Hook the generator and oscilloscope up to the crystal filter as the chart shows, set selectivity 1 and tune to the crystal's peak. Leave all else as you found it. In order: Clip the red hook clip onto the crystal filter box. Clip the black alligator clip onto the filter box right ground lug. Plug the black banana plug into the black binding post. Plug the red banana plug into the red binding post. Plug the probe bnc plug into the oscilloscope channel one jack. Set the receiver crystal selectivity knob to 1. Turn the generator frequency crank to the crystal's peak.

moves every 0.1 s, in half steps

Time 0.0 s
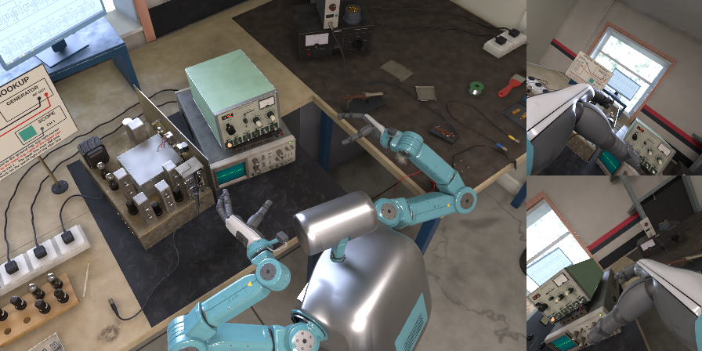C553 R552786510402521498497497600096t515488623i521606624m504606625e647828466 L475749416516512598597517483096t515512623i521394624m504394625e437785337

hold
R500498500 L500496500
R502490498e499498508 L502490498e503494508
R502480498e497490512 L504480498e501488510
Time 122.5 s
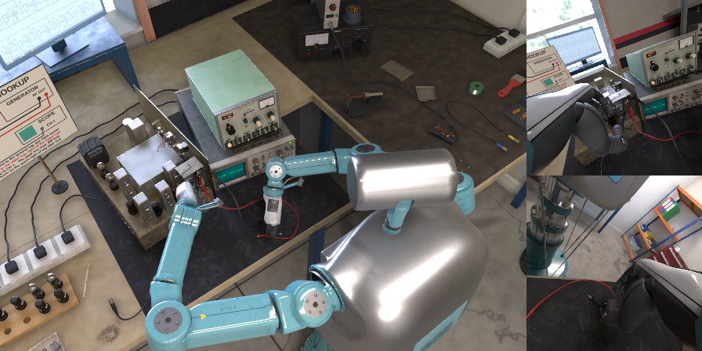C553 R491836445492600501485500401009t517529606i518564608m506543574e564777468 L439778437525589538557518420013t517473607i518433607m506456574e438734326

R506522502
R510544503
R506552506
R498548504
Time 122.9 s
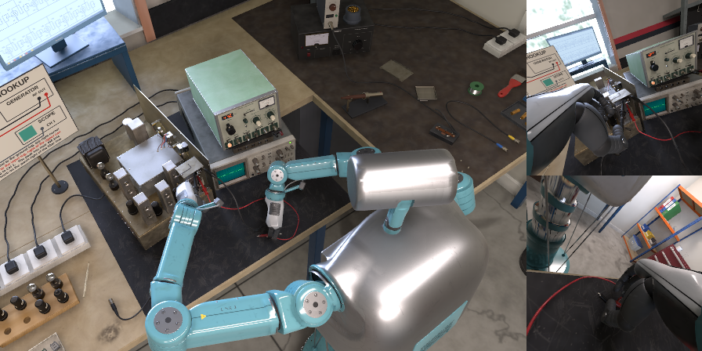C553 R492843446492600501485500401009t517529606i518564608m506543574e564780466 L439778437525589538557518420013t517473607i518433607m506456574e438734326

R494534502
R494520500
R496510500
hold
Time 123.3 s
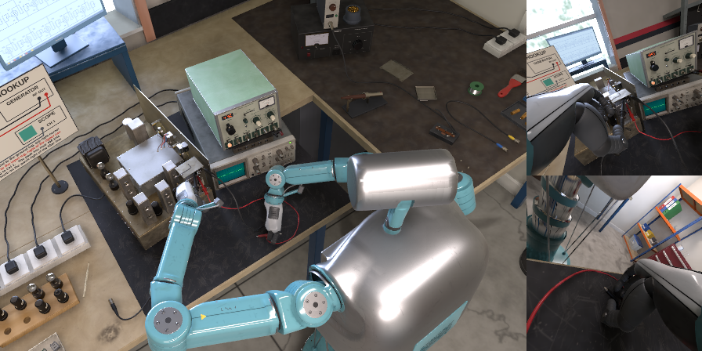C553 R491848446492600501485499401009t517529606i518564607m506543574e562782463 L439778437525589538557518420013t517473607i518433607m506456574e438734326

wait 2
Ri499501501
R500506502
Rt500501500
hold
Ri499501502
hold
Rt500503500i500499501
Rt500505500i500496501
hold
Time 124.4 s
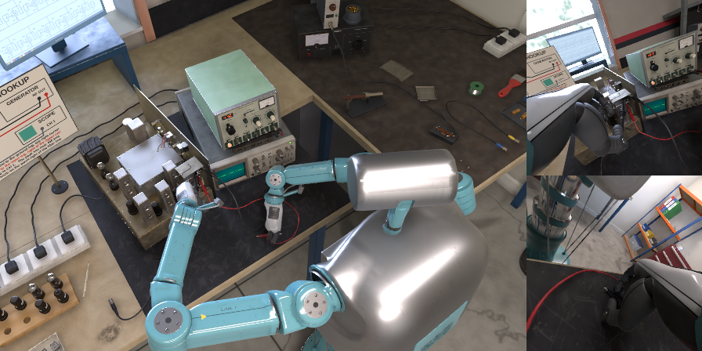C553 R491848445492600501485499401006t517532606i518563607m506543574e562782463 L439778437525589538557518420013t517473607i518433607m506456574e438734326

Ri500496501
Rt500502500i500496501
Ri500496500
Rt500502500i500495500
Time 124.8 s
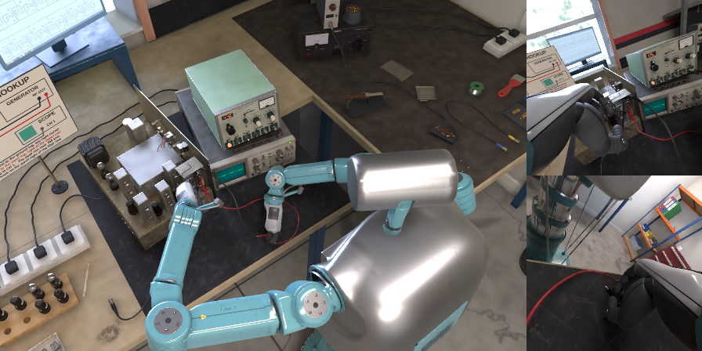C553 R491848445492600500485499401001t517535606i518560607m506543574e562782463 L439778437525589538557518420013t517473607i518433607m506456574e438734326

Rt500502500
Rt500502500i500496500
Rt500502500i500496501
Rt500498500i500495501
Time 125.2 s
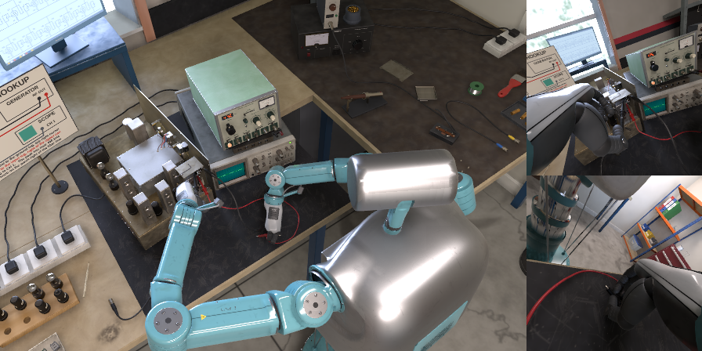C553 R491848445491600500485499401000t517537607i518558607m506543574e562782463 L439778437525589538557518420013t517473607i518433607m506456574e438734326

Rt500500499i500499499
Rt501503498i501496498m500500498
Rt501505497i501495497m500500497
Ri501495499m500500497
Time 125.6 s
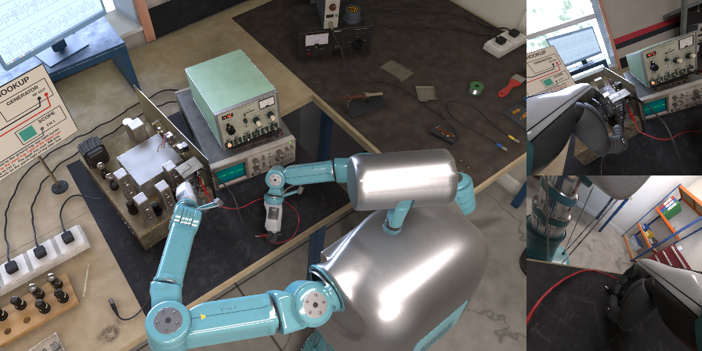C553 R491848445492600500485499401000t518537605i519557607m506543572e562782463 L439778437525589538557518420013t517473607i518433607m506456574e438734326

R502506504m500500497
Rm500500497
R502506504502500500500m500500497
Rm500500497
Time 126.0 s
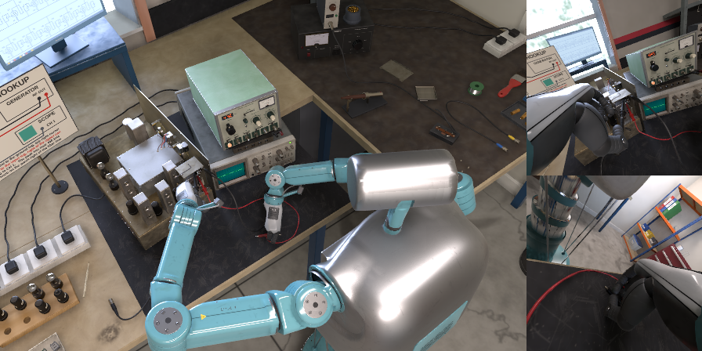C553 R490848445491600501485499401000t518538605i519556607m506544569e562782463 L439778437525589538557518420013t517473607i518433607m506456574e438734326

Rm500500497
Rt501505498i501495498m500500497 L500500502t501497500i500502501
R502502506t501511494i502489494m500501498 L505498510500502504500t501495500i500504501
R502492506t502517490i503484490 L509494517501506508500i500505500
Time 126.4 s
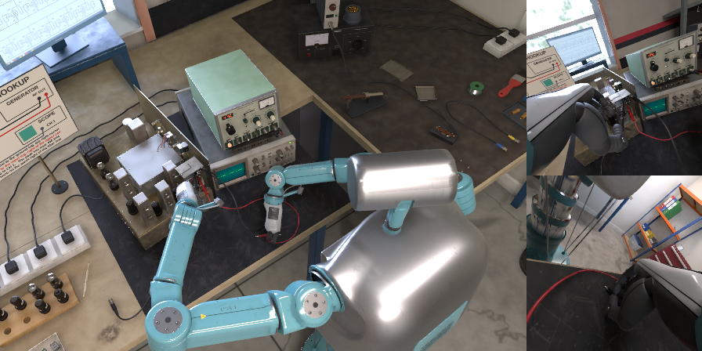C553 R490848445491600501485500401000t518538605i519556607m506544565e562782463 L439778437524589538557518420010t517470607i518435608m506456574e438734327

R502474504m500501499 L514490527501510512500i500506500
R500456500500502500500t503517490i503484490m500501498 L519488535503514514500i501505500
R500448500500514500500t503517490e521478532 L521486538503514516500t500499500i501505500
R500448500500528500500 L519486539503514516500t500498500i501506500
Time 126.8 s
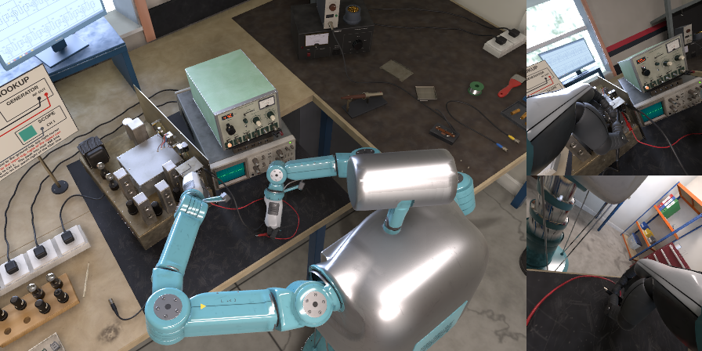C553 R491840446492600502481500402000t517539605i519556607m506545563e565779467 L443775444519591537547525415004t518467607i518441608m506457574e438731333

R502462500500542500500 L519486539503514516500t500497500i500506500
R500480498498554500500 L521488538503514516500t500497500i500506500
R500490498498558500500 L521488536503514516500t500497500
R500492500500558500500 L521486536503514516500t500497500
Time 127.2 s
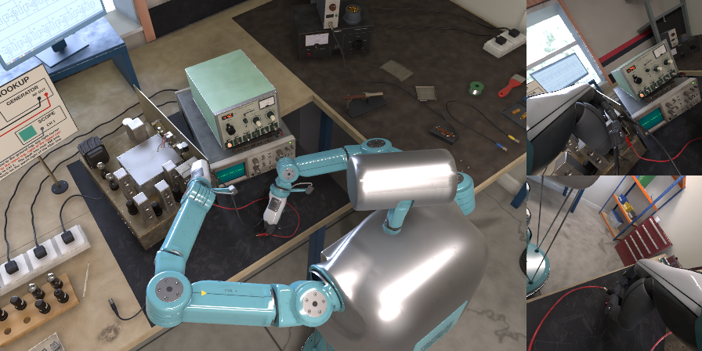C553 R491834446493600505447500415000t517539605i519556608m506545563e574778474 L447772452512592537535531412000t518464607i519448609m506457574e438728341

R500490500500558500500 L519486539503514516500t500497500i500501499e505480540
R500490498500560502500 L519486539503514516500t500496499i500501499e507478540
R500490498498560502500 L521486536503514518500t500495499
R500492498498558500500 L521488536503514518500t500498500
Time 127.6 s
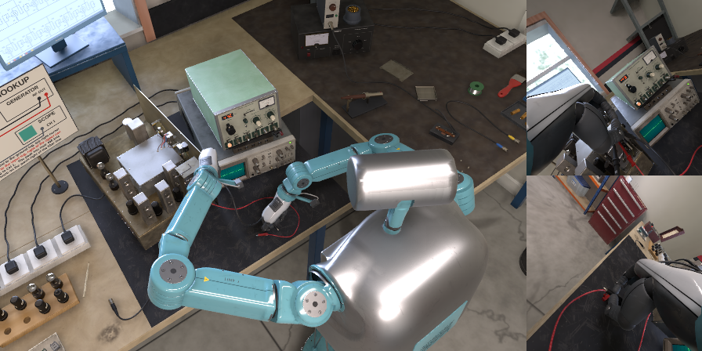C553 R491832446495600508416500445000t517539605i519556608m506545563e580778478 L451770461505592538521537409000t518460607i519448608m506457574e439724349

R498492500498558500500 L519488539503514516500t500499499i500503499m500500499
R498490500500560500500 L519488537501514516500m500500497
R498490502498560500500 L521488536501514516500t500498498m500500497
R500490502496558498500e491514487 L521486536503514516500m500500497
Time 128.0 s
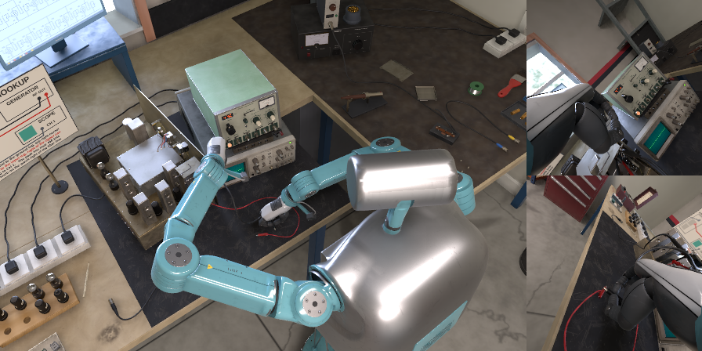C553 R491830446499600508401500486000t517539605i519556608m506545563e581781476 L455767469497592539507540408000t517461606i519449608m506457572e441721358

R500486506494556496500 L519488537503514516500m500500497
R503484510490554497500 L519488537503514516500
R505484516486552495500 L521488538503514516500
R505482518482550495500 L521486538503514516500e519482537
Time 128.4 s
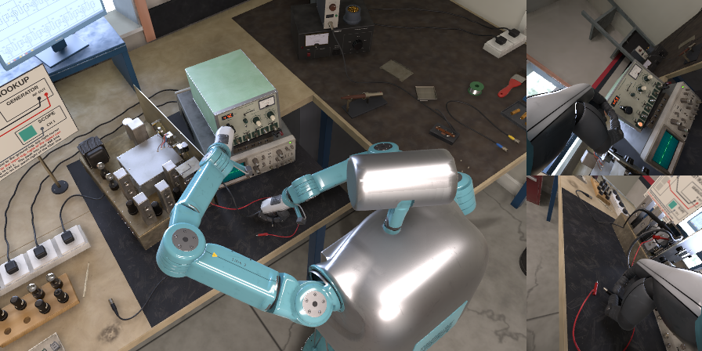C553 R492827448503600500403503525000t517539605i519556608m506545563e580784474 L459764477491590542492541409000t517460606i519449608m506456569e444719365

R506480520478546496500 L519486537503514516500e521480534
R508480523473544494500 L519486537503514516500e521484534
R510478527471542494500 L521486538503514516500t500499499e521488534
R512478527469538494500 L519488539503514516500e523486534
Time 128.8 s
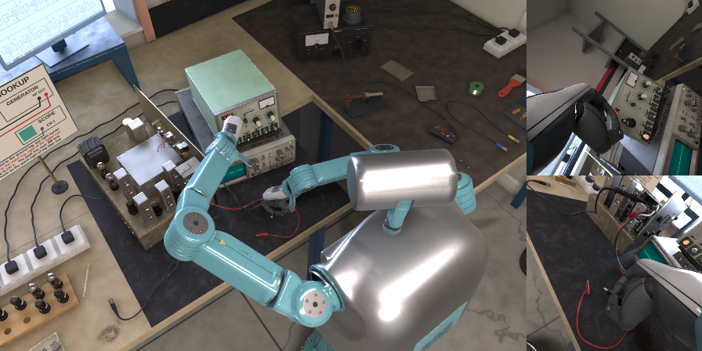C553 R493822452504598480417514554000t517539605i519556608m506545563e580784474 L463761485485588545478542412000t517461606i519449608m506457569e448715373

R512478527470538496500 L519488537503514518500e525486534
R510478527470538496500 L521486536503514518500
R512480527469538494500 L521488536503514516500
R512478527469538494500 L519488537503514516500e514508531
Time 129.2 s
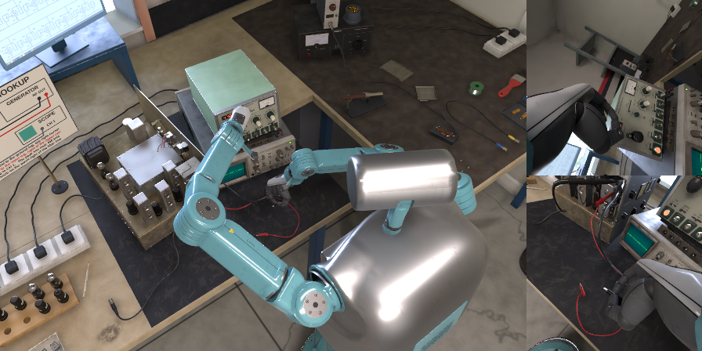C553 R496817457498590457436531570000t517539605i519556608m506545563e583785475 L467758493479585549464540416000t517461606i519449608m506457569e454713380

R512478527472538496500t503517489i504483488 L519488537503514516500e510518531
R512480527470538496500 L519488537503514516500
R512480527470538496500 L515490539503512514500
R512480529469538494500 L509490541503510514500
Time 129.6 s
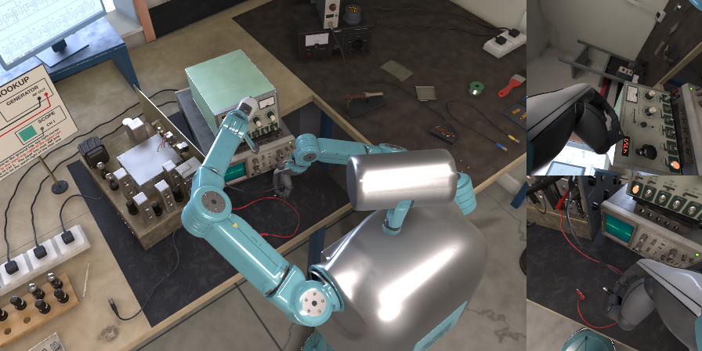C553 R498812462485579440458550576000t517539605i519556607m506545563e585786475 L471756501475581553451537421000t517461606i519449608m506457569e456717387

R512482531469538494500 L503492544503510512500
R513482533470538496500 L497494542501508508500
R511484537470538496500e515496507 L489498541500504504500
R509484539470538496500 L485500541
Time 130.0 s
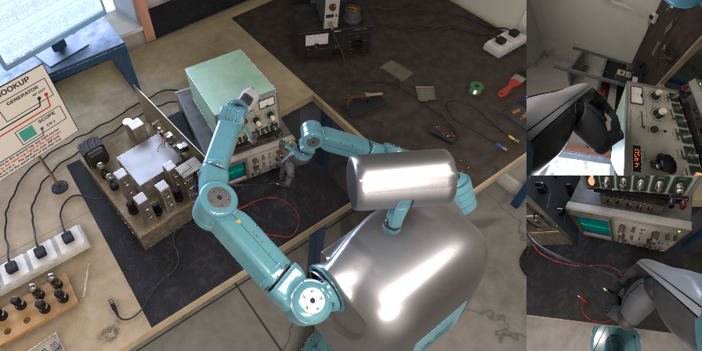C553 R500808468469564430481568571000t517539605i519556607m506545563e588786476 L470754510473579555445534424000t517461606i519449608m506457569e460724396

R507486544469538494500 L481500542502500502500
R508488546469538494500 L481502540
R508488548470538496500 L481504538
R508488552470540496500 L485508533
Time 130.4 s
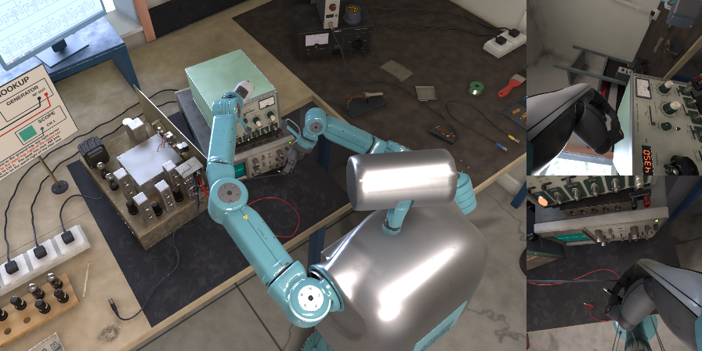C553 R500804478451549428501583556000t517539605i519556608m506545563e590785477 L466755519473579555444534424000t517461606i519449608m506457569e467732404

R508488554469540494500 L490514523
R506488554469538494500 L493516515
R504488552470538496500 L495516508
R504488552470538496500 L498514506i501501499
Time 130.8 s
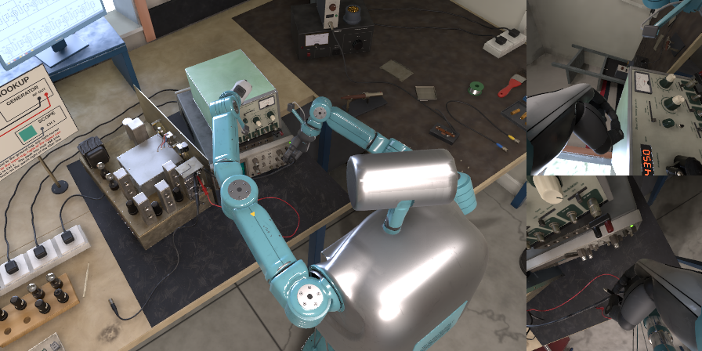C553 R501801490432535435517593532000t517539605i519556608m506545563e590784478 L465758522473579555444534424000t517461606i519449608m506457569e472736409

R502490554470538496500 L498516502
R498490556474534496500 L498516502
R490494553484524497500 L498514502i500501499
R486498547492512499500 L498512502
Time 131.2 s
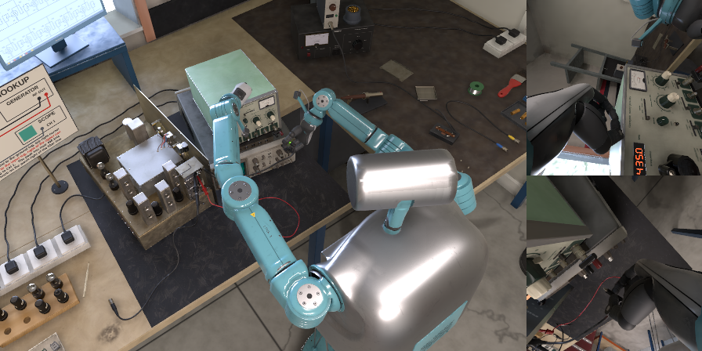C553 R500799502419526447525596509000t517539605i519556608m506545563e587780479 L464761523473579555444534424000t517461606i520449608m506457569e473738409

R485500535 L500512502
R488500525 L500512502
L498512502t501499500
R498502506
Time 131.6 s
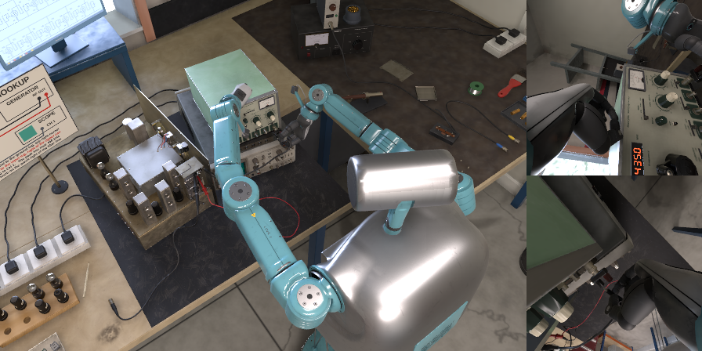C553 R498799507418525448525597507000t517539605i519556608m506545563e582775480 L464762523472578556444534424000t516460605i520449608m506457569e473738409

hold
hold
R498500500498510496500
R498498502494518494500
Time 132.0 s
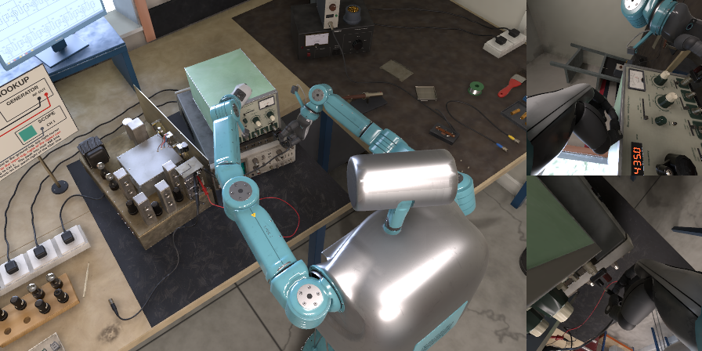C553 R497799507417526450526596506000t517539605i519556608m506545563e583776480 L464762523472579555445534424000t516460605i520449608m506457569e473738409

R498498502492520495500
R498498502492518495500
hold
R498500502498504500500
